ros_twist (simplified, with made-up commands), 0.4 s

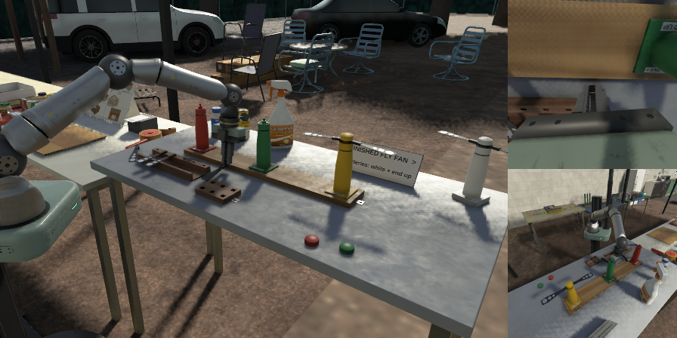R 598 322 40, -8 -12 -99, 85 -53 0, 11. Base. Camera 684 -920 566, 1 91 -41, 100 -1 0

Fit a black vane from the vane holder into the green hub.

twist: {linear: {x: 0.006, y: 0.007, z: 0.140}, angular: {x: 0.50, y: -0.38, z: -0.04}}
gripper: {position: 0.008}
cmd_vel: {linear: {x: 0.000, y: 0.000}, angular: {z: 0.000}}
